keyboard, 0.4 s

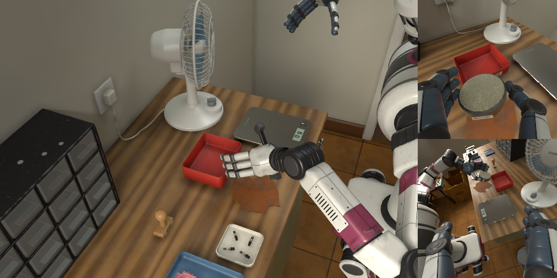R 283 610 1131, -40 62 -67, -78 16 61, 126, tips 0 -75 145, 23 74 147, 0 74 147, -23 74 147. L 54 796 769, -52 58 63, 82 12 56, 84, tips 0 42 148, 23 -59 146, 0 -59 146, -23 -58 147. Camera 904, -4 68 73, 100 5 0

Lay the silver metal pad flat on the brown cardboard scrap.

L> d27 f8 s22 i10 e4 j12 x15
